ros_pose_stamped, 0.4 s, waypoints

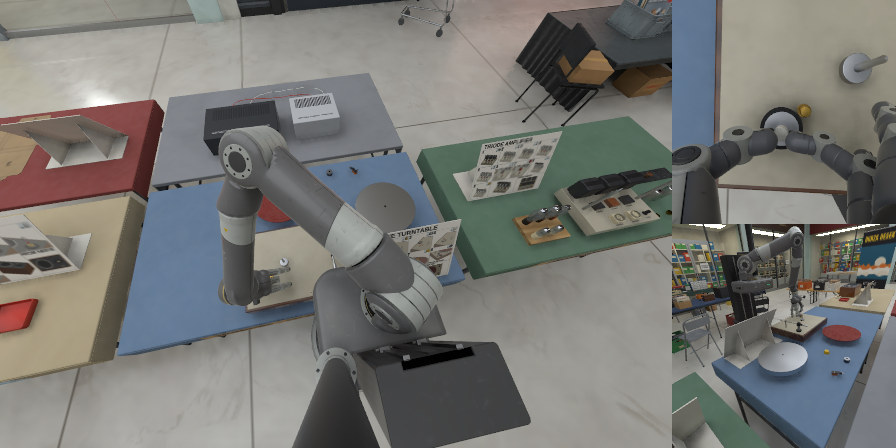R 250 397 113, 28 1 -96, 5 -100 1, 7, tips 0 -19 159, 30 99 175, 0 11 160, -30 95 176. Base. Head -10 63. Camera 2 146 1027, 45 -8 -89, -17 -98 0
pose: {position: {x: 0.2495, y: 0.3967, z: 0.1126}, orientation: {x: 0.990, y: 0.028, z: 0.141, w: 0.001}}
gripper: {position: 0.0068}
thumb: {thumb_x: 0.0000, thumb_y: -0.0186, thumb_z: 0.1588}
index: {index_x: 0.0303, index_y: 0.0990, index_z: 0.1751}
middle: {middle_x: 0.0000, middle_y: 0.0115, middle_z: 0.1602}
ring: {ring_x: -0.0303, ring_y: 0.0948, ring_z: 0.1764}
base: {forward: 0.0000, left: 0.0000, turn_left: 0.000}
head: {pan: -0.176, tilt: 1.100}

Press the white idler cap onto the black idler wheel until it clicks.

pose: {position: {x: 0.2495, y: 0.3961, z: 0.1058}, orientation: {x: 0.990, y: 0.028, z: 0.142, w: 0.001}}
gripper: {position: 0.0000}
thumb: {thumb_x: 0.0000, thumb_y: -0.0087, thumb_z: 0.1532}
index: {index_x: 0.0303, index_y: 0.0991, index_z: 0.1750}
middle: {middle_x: 0.0000, middle_y: -0.0033, middle_z: 0.1513}
ring: {ring_x: -0.0303, ring_y: 0.0948, ring_z: 0.1765}
base: {forward: 0.0000, left: 0.0000, turn_left: -0.001}
